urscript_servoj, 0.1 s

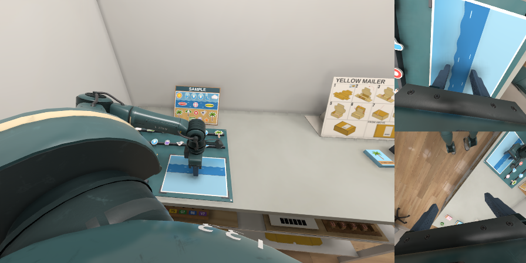R joints 152 16 -122 77 -32 99 -132, 408 -85 504, 0 0 -100, 0 100 0, 110. L joints 43 72 -70 118 -114 75 -3, 342 317 16, 0 0 -100, -77 -64 0, 47. Torso joints 468. Base. Head 45 42. Camera 88 59 548, 52 52 -67, 71 -71 0
servoj([2.6513, 0.2723, -2.1300, 1.3386, -0.5594, 1.7195, -2.3070]) # right
rq_move(0) # right
servoj([0.7490, 1.2490, -1.2154, 2.0645, -1.9929, 1.3106, -0.0485]) # left
rq_move(145) # left
set_torso([0.468])
set_base([0.000, 0.000, 0.0000])
set_head([0.7848, 0.7347])

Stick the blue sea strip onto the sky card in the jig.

servoj([2.6511, 0.2719, -2.1300, 1.3378, -0.5593, 1.7198, -2.3072]) # right
servoj([0.7598, 1.2584, -1.2057, 2.0788, -1.9778, 1.3260, -0.0487]) # left
